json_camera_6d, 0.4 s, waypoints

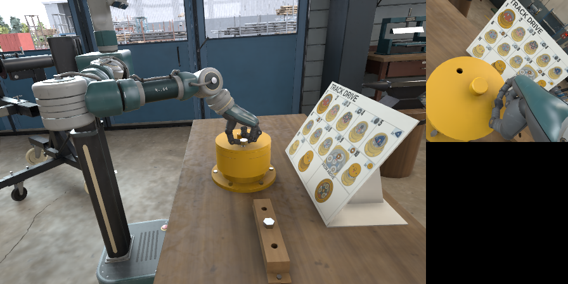R 91 10 760, 5 91 40, 99 -11 12, 8, tips 17 32 106, 18 64 107, 6 45 63, -10 43 56, -22 42 51. Base. Camera 453, -6 -91 -40
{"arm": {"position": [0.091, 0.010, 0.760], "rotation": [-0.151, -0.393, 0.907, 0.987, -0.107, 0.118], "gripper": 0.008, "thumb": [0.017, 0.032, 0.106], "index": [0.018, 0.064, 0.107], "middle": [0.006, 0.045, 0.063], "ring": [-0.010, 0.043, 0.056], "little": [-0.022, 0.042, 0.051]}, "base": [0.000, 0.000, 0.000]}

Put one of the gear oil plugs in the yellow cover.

{"arm": {"position": [0.089, 0.012, 0.761], "rotation": [0.596, -0.350, 0.723, 0.802, 0.205, -0.561], "gripper": 0.000, "thumb": [0.020, 0.058, 0.088], "index": [0.024, 0.039, 0.089], "middle": [0.006, 0.044, 0.064], "ring": [-0.010, 0.043, 0.056], "little": [-0.022, 0.042, 0.051]}, "base": [0.000, 0.000, 0.000]}
